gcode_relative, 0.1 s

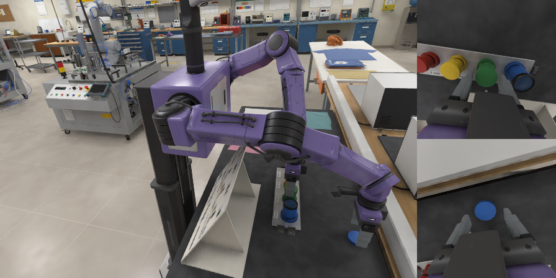R 612 -159 841, 0 0 -100, -1 -100 0, 76. L 399 -36 875, 0 0 -100, -1 -100 0, 58. Base. Camera 369 -780 1502, -31 81 -50, 95 31 -7

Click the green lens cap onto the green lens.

T1 G91 G1 X-0.2 Y-0.1 Z-3.3
T2 G91 G1 X0.3 Y-0.1 Z1.5 A0.0 B0.0 C0.0 S63.9
